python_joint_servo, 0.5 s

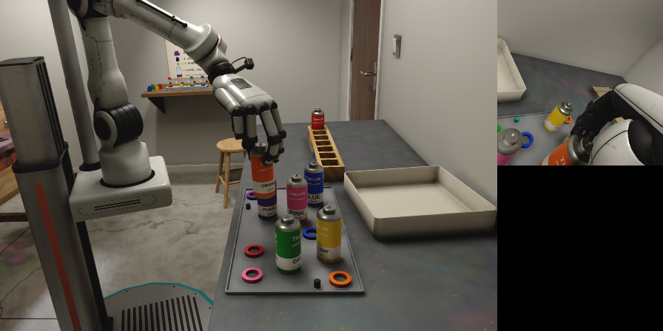R joints 48 -10 124 -40 31 35, 387 -417 212, 5 -12 -99, 37 -92 13, 44, tips 21 34 177, 33 98 178, 9 99 178, -14 59 81, -31 59 73. Torso joints 481. Base. Camera 142 -1244 517, 23 90 -36, 96 -27 -6
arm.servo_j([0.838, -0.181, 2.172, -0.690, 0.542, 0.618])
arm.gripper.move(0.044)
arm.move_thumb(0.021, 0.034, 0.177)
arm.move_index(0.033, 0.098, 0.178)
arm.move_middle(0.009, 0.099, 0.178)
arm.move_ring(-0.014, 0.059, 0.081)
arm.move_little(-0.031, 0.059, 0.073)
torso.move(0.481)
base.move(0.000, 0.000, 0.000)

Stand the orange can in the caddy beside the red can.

arm.servo_j([0.603, -0.259, 2.129, -0.730, 0.729, 0.602])
arm.gripper.move(0.029)
arm.move_thumb(0.023, 0.053, 0.172)
arm.move_index(0.033, 0.090, 0.176)
arm.move_middle(0.009, 0.089, 0.175)
arm.move_ring(-0.014, 0.061, 0.079)
arm.move_little(-0.031, 0.059, 0.072)
